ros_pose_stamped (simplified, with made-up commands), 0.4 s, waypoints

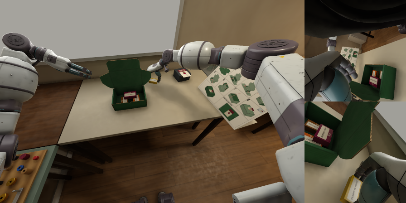R 860 -143 73, 12 -5 -99, 43 90 0, 66, tips 21 14 153, 29 100 155, 6 100 154. L 750 298 258, 35 -50 -79, 62 75 -20, 60, tips 21 -18 153, 30 -98 155, 6 -98 155. Base. Head -10 50. Camera 176 -14 617, 63 -11 -77, -17 -98 0
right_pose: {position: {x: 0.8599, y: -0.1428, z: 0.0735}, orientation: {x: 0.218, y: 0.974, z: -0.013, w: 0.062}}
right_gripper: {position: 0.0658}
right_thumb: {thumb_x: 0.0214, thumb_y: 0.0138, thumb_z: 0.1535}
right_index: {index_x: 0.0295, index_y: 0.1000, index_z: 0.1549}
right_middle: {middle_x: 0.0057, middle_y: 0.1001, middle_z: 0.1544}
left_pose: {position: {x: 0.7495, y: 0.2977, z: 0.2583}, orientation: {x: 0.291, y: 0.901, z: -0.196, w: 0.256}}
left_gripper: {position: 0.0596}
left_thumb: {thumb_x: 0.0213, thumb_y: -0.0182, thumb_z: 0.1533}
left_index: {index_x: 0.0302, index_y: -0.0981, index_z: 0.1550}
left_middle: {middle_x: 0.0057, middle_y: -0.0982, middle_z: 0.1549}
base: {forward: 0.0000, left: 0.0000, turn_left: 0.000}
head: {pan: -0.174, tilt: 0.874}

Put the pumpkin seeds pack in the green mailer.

right_pose: {position: {x: 0.8601, y: -0.1426, z: 0.1881}, orientation: {x: 0.218, y: 0.974, z: -0.013, w: 0.060}}
right_gripper: {position: 0.0508}
right_thumb: {thumb_x: 0.0215, thumb_y: 0.0204, thumb_z: 0.1533}
right_index: {index_x: 0.0295, index_y: 0.0959, index_z: 0.1547}
right_middle: {middle_x: 0.0057, middle_y: 0.0973, middle_z: 0.1541}
left_pose: {position: {x: 0.7492, y: 0.2978, z: 0.2579}, orientation: {x: 0.291, y: 0.901, z: -0.196, w: 0.256}}
left_thumb: {thumb_x: 0.0213, thumb_y: -0.0178, thumb_z: 0.1533}
left_index: {index_x: 0.0301, index_y: -0.0978, index_z: 0.1550}
left_middle: {middle_x: 0.0057, middle_y: -0.0979, middle_z: 0.1548}
base: {forward: -0.0002, left: 0.0000, turn_left: 0.000}
